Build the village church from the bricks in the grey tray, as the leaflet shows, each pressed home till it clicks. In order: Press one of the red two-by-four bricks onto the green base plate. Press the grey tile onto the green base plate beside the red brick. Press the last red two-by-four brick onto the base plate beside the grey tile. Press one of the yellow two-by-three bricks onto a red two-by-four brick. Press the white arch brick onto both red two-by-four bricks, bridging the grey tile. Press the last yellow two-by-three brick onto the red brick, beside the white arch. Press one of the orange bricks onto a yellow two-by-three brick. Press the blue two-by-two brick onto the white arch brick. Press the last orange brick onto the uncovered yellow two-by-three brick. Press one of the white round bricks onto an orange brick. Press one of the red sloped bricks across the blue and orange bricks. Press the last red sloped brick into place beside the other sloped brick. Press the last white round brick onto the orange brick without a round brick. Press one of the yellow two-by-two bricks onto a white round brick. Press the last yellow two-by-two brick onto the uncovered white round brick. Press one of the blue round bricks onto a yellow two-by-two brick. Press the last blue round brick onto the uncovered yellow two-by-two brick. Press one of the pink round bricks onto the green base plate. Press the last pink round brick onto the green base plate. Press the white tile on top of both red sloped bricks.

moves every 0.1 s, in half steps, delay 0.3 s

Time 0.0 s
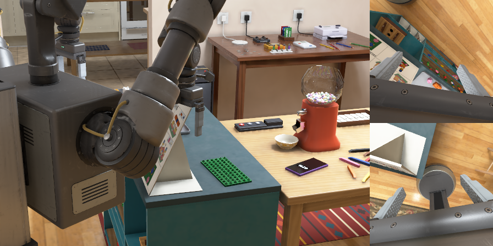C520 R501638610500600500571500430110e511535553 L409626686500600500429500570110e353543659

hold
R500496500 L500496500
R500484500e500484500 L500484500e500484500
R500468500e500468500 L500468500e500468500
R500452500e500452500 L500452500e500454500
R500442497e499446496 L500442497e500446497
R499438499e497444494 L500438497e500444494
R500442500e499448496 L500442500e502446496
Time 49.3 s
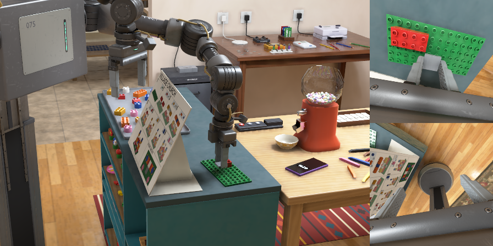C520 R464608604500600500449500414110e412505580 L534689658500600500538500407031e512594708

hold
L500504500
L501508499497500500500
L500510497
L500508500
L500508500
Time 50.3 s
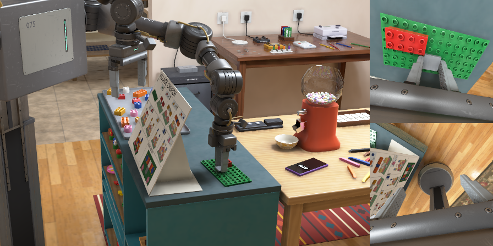C520 R464608604500600500449500414110e412505580 L534692658500600499538499407031e512596708

L500520500
hold
L499516501500500500500
hold
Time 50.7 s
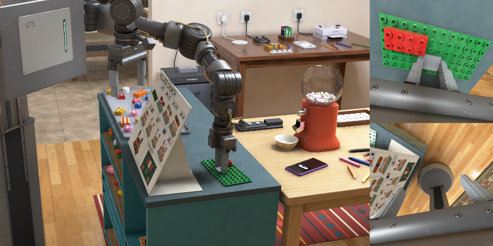C520 R464608604500600500449500414110e412505580 L534693658500600499538499407031e511597708

hold
hold
L500508500
L500500500500500500510
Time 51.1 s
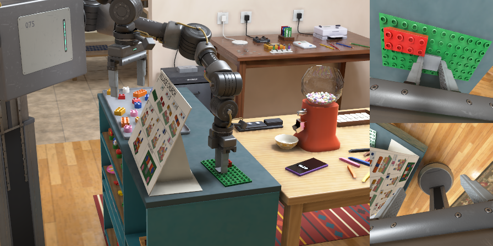C520 R464608604500600500449500414110e412505580 L534693658500600500537500407031e511597707

L500498500500500500508
hold
L497500500
L497498500
L499490499
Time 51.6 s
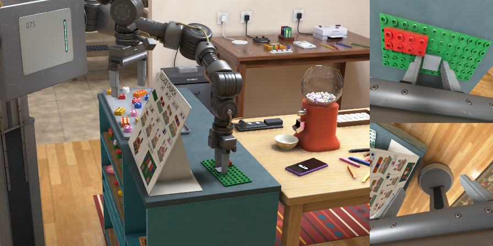C520 R465608604500600500449500414110e412505580 L534693658500600500537500407041e511597708

L500484500
hold
hold
hold
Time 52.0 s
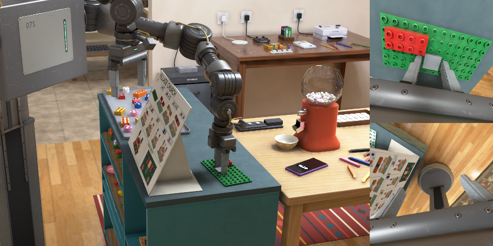C520 R464608604500600500449500414110e412505580 L534692658500600500537500407039e512596708

L500500500500500500474
hold
hold
hold
hold
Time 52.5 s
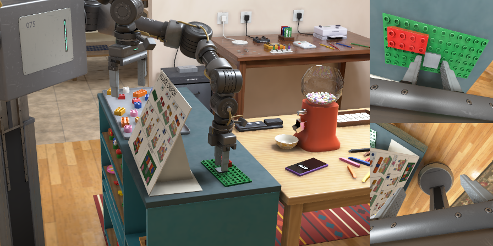C520 R464608604500600500449500414110e412505580 L534691658501600500538500407035e512595708

hold
L499504499
L500510500
L500518500
L500522500
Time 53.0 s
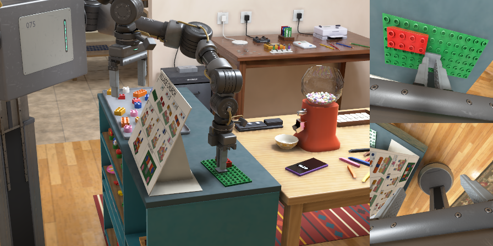C520 R464608604500600500449500414110e412505580 L534691658500600500538500407013e512595708

L499520499
L500520500
hold
hold
